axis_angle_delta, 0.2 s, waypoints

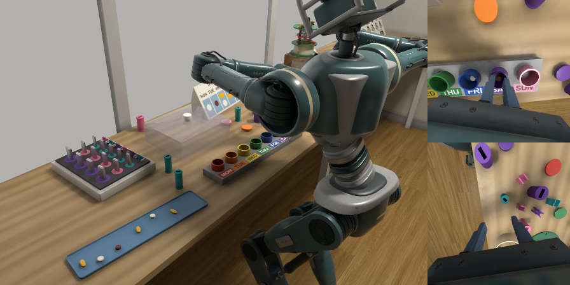R 301 -415 152, 0 0 -100, 94 34 0, 54. L 287 -48 63, 0 -1 -100, -17 -99 1, 18. Base. Camera -516 896 685, 68 -54 -50, -62 -79 0

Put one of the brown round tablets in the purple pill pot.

left position: 0.0 0.0 0.0; gripper: 2.4
base: 0.0 0.0 0.0
